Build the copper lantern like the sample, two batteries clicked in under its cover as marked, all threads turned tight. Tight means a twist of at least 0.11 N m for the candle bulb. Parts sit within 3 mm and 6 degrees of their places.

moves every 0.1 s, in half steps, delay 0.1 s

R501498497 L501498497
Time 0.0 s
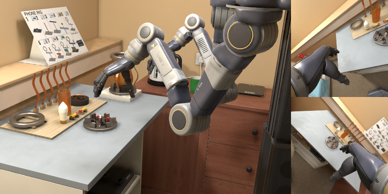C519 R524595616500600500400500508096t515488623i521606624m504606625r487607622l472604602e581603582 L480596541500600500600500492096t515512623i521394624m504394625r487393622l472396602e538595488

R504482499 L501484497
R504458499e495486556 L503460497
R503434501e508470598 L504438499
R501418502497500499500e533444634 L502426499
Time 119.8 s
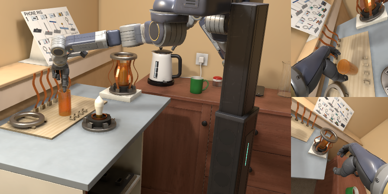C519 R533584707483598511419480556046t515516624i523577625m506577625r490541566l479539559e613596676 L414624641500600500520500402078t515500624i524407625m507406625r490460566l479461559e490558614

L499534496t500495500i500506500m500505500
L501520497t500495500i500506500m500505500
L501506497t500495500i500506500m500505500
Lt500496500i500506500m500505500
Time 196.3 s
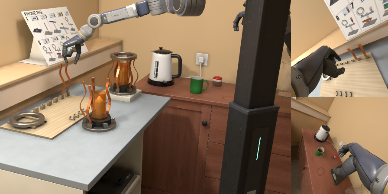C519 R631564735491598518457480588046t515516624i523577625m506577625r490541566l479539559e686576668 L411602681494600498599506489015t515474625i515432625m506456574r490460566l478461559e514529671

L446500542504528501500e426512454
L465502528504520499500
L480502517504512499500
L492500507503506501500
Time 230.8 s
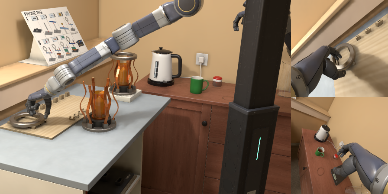C519 R630564735491598518457480588046t515516624i523577625m506577625r490541566l479539559e686576668 L394644605489599504594512469045t515483624i523423625m506423625r490460566l478461559e483560624

hold
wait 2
L504498501
hold
L502498499
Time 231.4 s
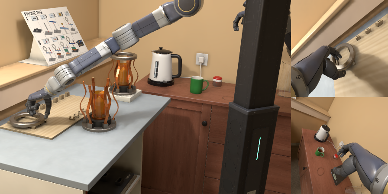C519 R630564735491598518457480588046t515516624i523577625m506577625r490541566l479539559e686576668 L394644605489599504594512469045t515483624i523423625m506423625r490460566l478461559e483561624

hold
hold
L502514499t500494500i500504500m500505500
L502530499
L502534499t500494500i500504500m500505500
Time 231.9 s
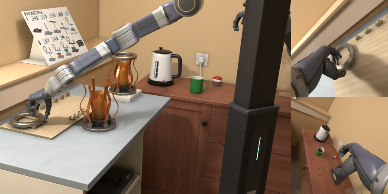C519 R630564735491598518457480588046t515516624i523577625m506577625r490541566l479539559e686576668 L394645605489599504594512469043t515482625i523424625m506424625r490460566l478461559e483561624

L502530499t500495500i500504500m500505500
L502516499t500496500i500504500m500505500
Lt500496500i500504500m500505500
L502498499t500496500i500504500m500505500
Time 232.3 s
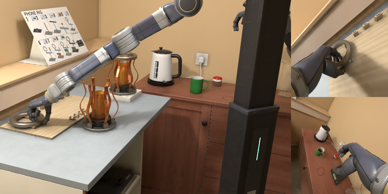C519 R630564735491598518457480588046t515516624i523577625m506577625r490541566l479539559e686576668 L394651605489599504594512469030t515475625i523430625m506431625r490460566l478461559e484564619

Lt500495500i500504500m500505500
Lt500495500i500504500m500505500
Lt500495500i500504500m500505500
Lt500500499i500504500m500500499
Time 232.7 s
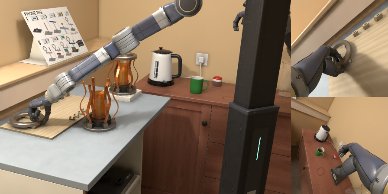C519 R630564735491598518457480588046t515516624i523577625m506577625r490541566l479539559e686576668 L394651605489599504594512469020t515471625i523435625m506436626r490460566l478461559e484564619

Lt500501499i500504500
Lt500491498i500502499m500505498
Lt502477493i499507497m500512496r500499498l501500498
Lt503466487i498513495m499516494r500500497
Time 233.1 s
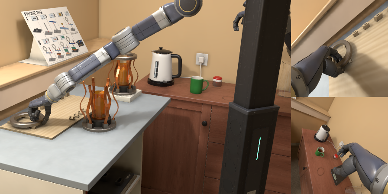C519 R630564735491598518457480588046t515516624i523577625m506577625r490541566l479539559e686576668 L394651605489599504594512469019t515471624i524437625m506437625r490460566l478461559e484564619

Lt504464484i498516494m499518492l501500497
Lt504466484r500500497
Lm499518491r500500497l500500498
L502496499l500500498
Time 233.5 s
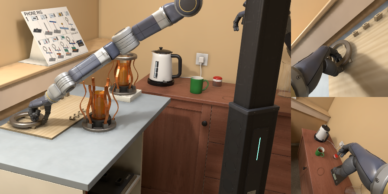C519 R630564735491598518457480588046t515516624i523577625m506577625r490541566l479539559e686576668 L394652605489599504594512469015t516468624i524437625m507438625r491460562l479461556e484564619

L502482499t503467485r499500497l500499498
L502466499
L502462499m498519491r500499497l500499498
L502466499
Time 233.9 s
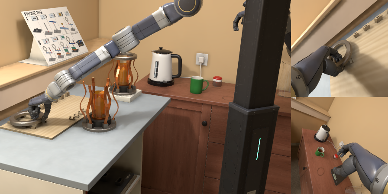C519 R630564735491598518457480588046t515516624i523577625m506577625r490541566l479539559e686576668 L394648605489599503594512469015t516467624i524437625m508437625r490460559l479460554e484563622

L502478499
L501490497r500499499l500499498
hold
hold
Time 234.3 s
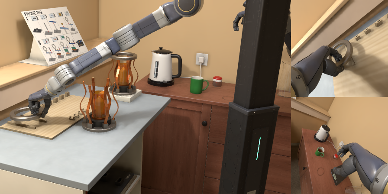C519 R630564735491598518457480588046t515516624i523577625m506577625r490541566l479539559e686576668 L394644605489599503594512469015t516467624i525437625m509437626r490459557l478459552e484561624

L517476494501502502500t504467485m496520490r499499499e501490523
L535454491501502504500e509484548
L553432487
L566418483503500503500
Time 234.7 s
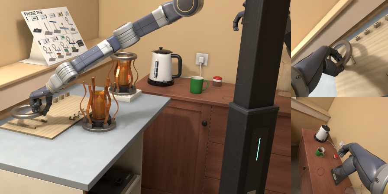C519 R630564735491598518457480588046t515516624i523577625m506577625r490541566l479539559e686576668 L398640604488599504594513468015t516467624i524437625m507437626r490458556l478458551e485559630

L572412481504500505500e525482557
L575414478e522480550
L582422476501502504500e522484541
L587428476503502503500e519488534
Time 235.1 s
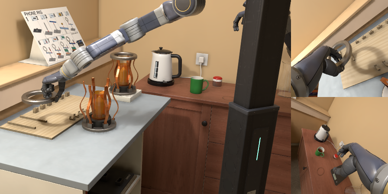C519 R630564735491598518457480588046t515516624i523577625m506577625r490541566l479539559e686576668 L413621600485599505594516469015t516467624i524437625m506437626r490458556l478458551e490556643

L586428485503504501500e517488528
L584428494e517484528
L582436505500504500500e522486531
L583448515e532490534
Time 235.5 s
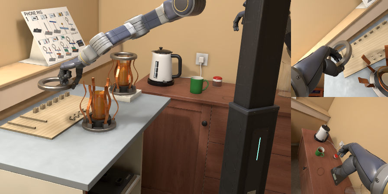C519 R630564735491598518457480588046t515516624i523577625m506577625r490541566l479539559e686576668 L431606597483598506593518467015t516467624i524437625m506437626r490458556l478458551e495553650

L594464524e548494543
L602480530498500501500e562494547
L607492533498498501500e577494555
L605500533498496501500e584488551
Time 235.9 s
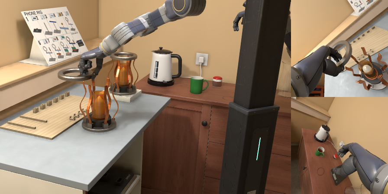C519 R630564735491598518457480588046t515516624i523577625m506577625r490541566l479539559e686576668 L451598603483598505592517466015t516467624i524437625m506438626r490458556l478458551e505551659

L588510526498496501500e576486541
L565518519i497516494m499520489r500499500e558488530
L537524509
L511524501
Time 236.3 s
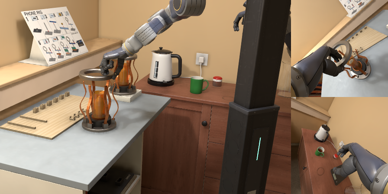C519 R631564735491598518457480588046t515516624i523577625m506577625r490541566l479539559e686576668 L470600610482598503593518468015t516467624i524437625m506438626r490458556l478458551e521549668

L499516496500500500500
hold
hold
hold
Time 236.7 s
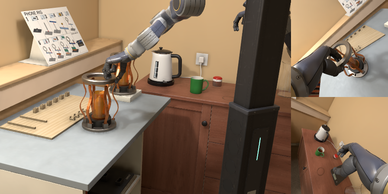C519 R630564735491598518457480588046t515516624i523577625m506577625r490541566l479539559e686576668 L472603610483598502593517468015t516467624i523437625m507438626r490457556l478458551e523550669

hold
L501504504500498500500
L502510508
L502514506t503468486m498521489
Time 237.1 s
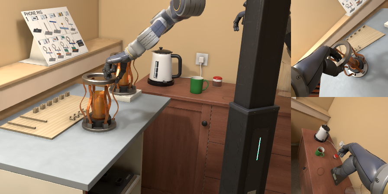C519 R631564735491598518457480588046t515516624i523577625m506577625r490541566l479539559e686576668 L472604611483599502593517469015t516467624i523437625m507438626r490457556l478458551e523549669

L502514499
L501514497
L499514498
L499510498
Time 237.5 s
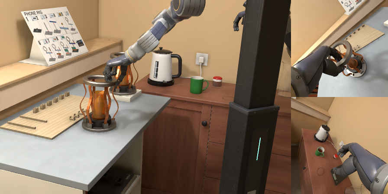C519 R631564735491598518457480588046t515516624i523577625m506577625r490541566l479539559e686576668 L472607612483599502594517469015t517468624i524437625m509438625r490457556l478458551e525549669

hold
hold
hold
hold
L499500496
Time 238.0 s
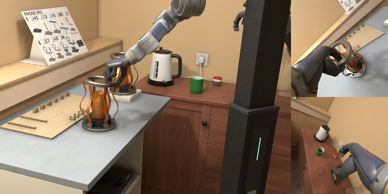C519 R631564735491598518457480588046t515516624i523577625m506577625r490541566l479539559e686576668 L472608612483598502593517469015t517468624i524438625m509439625r490457556l478458551e525550669

hold
L498502494
L496502495
L496500495
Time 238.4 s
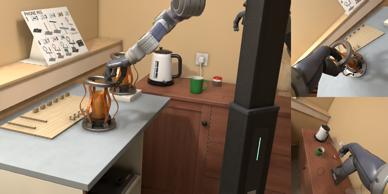C519 R631564735491598518457480588046t515516624i523577625m506577625r490541566l479539559e686576668 L472608611483598502593517469015t517468624i524438625m509439625r490457556l478458551e525550669

Li498514495m496520489
L499500496
hold
hold
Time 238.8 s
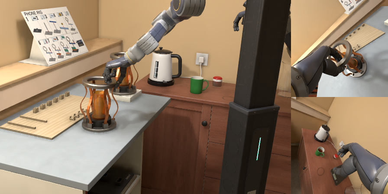C519 R630564735491598518457480588046t515516624i523577625m506577625r490541566l479539559e686576668 L471609611483599502594517469015t517468624i524438625m509439625r490457556l478458551e524550669

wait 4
L499500496
hold
Lm495521488
L499500498
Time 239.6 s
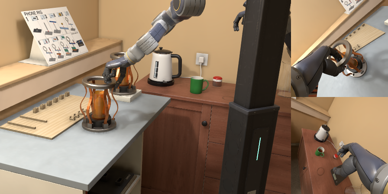C519 R631564735491598518457480588046t515516624i523577625m506577625r490541566l479539559e686576668 L471609611483599502594517469015t517468624i524438625m510439625r490457556l478458551e524551669

hold
hold
L499500498500500500500
L499500498499500498500
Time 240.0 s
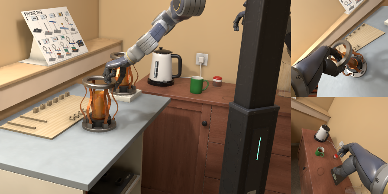C519 R631564735491598518457480588046t515516624i523577625m506577625r490541566l479539559e686576668 L471609611483599502594517469015t517468624i524438625m511439625r490457556l478458551e524551669

L500500500499500496500i498513495m494522487
L500500500497500497500
L500500500497500497500e501488504
Lt503467485m498520488
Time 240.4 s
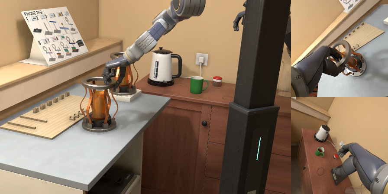C519 R631564735491598518457480588046t515516624i523577625m506577625r490541566l479539559e686576668 L471609611486599500594513468015t517468624i524437625m506439625r490457556l478458551e525550669

hold
hold
hold
Li497513496m495521488
hold
